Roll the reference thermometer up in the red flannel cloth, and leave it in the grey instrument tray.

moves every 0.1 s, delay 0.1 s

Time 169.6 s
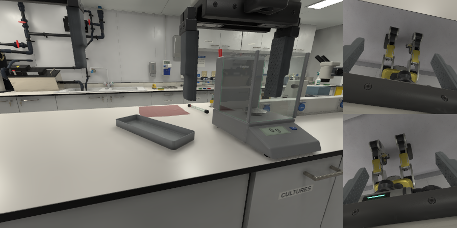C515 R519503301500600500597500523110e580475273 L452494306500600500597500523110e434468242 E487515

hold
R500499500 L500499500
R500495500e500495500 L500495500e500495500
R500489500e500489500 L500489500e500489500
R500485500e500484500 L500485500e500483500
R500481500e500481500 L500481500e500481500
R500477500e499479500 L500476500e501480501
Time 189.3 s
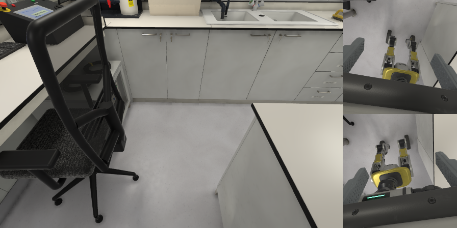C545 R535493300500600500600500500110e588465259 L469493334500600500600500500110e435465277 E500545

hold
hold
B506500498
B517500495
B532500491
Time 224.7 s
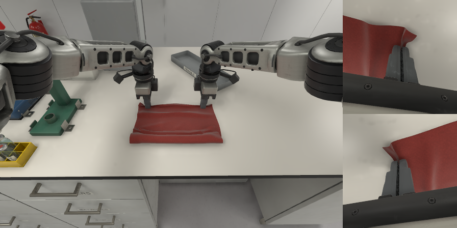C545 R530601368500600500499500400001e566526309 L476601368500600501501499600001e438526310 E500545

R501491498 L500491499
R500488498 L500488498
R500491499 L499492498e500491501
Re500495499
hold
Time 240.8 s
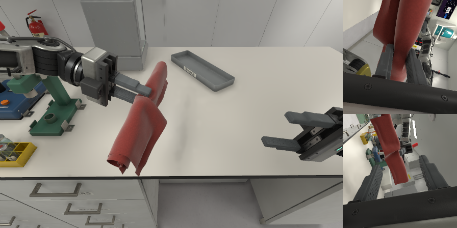C545 R547553299401483502517401500061e629529240 L489550318597521487521402497021e384516279 E500545

L511499497500483481500
L507499498501488487500
hold
L501500499501499499500
hold
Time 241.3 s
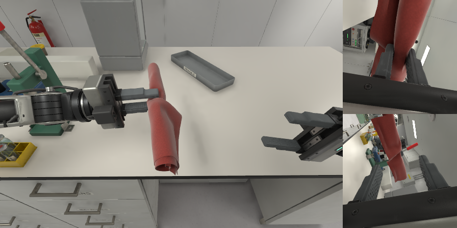C545 R547553299401483502517401500061e629529240 L492549317599497510497400500021e380529275 E500545

hold
hold
L500499500 B500500502
B500500511
B500500525
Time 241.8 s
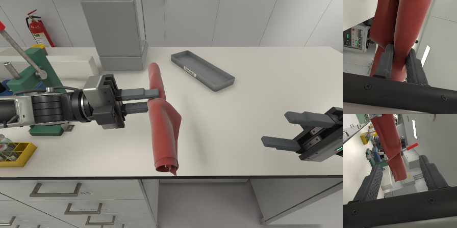C545 R547553299401483502517401500061e629529240 L493549317599497510497400500021e380529274 E500545

R499500500 L499500500 B500500540
B500500552
R499500500500499500500 L499500500 B500500562
B500500568
L499500500 B500500571
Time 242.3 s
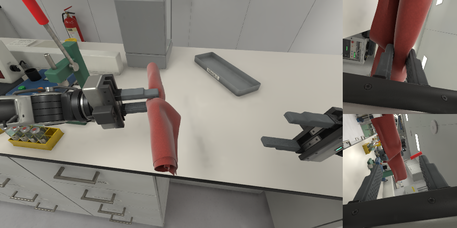C545 R547553299401483501517401500061e628530243 L492549317599497510497400500021e379529271 E500545

B500500571
B500500568
B500500561
B500500551
B500500539
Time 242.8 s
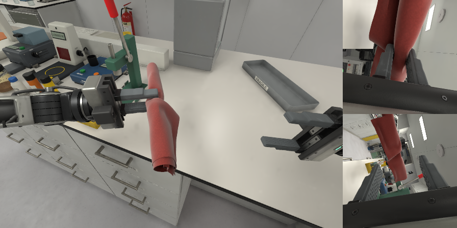C545 R547553299401483501517401500061e628530242 L492549317599497510497400500021e379529272 E500545

B500500526
L501500500 B500500512
R501500500500501500500 L502500500 B500500509
B500500518
B500500533
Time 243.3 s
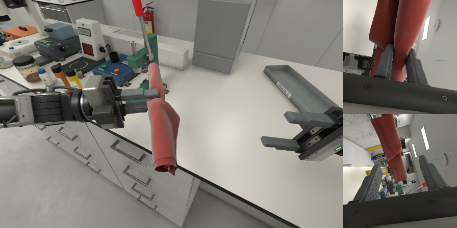C545 R547553299401483501517401500061e628530241 L493549317599497510497400499021e379529274 E500545

L498500500 B500500547
R499500500 B500500558
R499500500 B500500566
B500500571
B500500572
